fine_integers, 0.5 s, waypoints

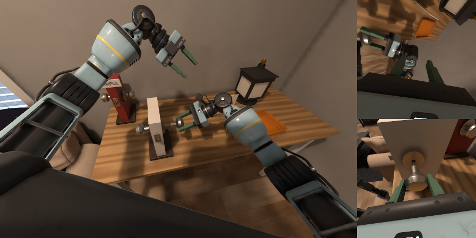R 508 103 169, -31 82 -49, 89 43 16, 54. L 611 92 382, 7 -76 -65, 54 -52 66, 52. Base. Camera 146 19 576, 68 17 -71, 24 -97 0
50818,10260,16908,-10814,-19071,-8247,5407,61104,9192,38163,21866,6812,-2187,5243,0,0,0

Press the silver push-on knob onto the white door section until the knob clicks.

50179,11525,16887,-10811,-19067,-8249,4408,61088,9193,38173,21865,6811,-2185,5243,12,-6,-1
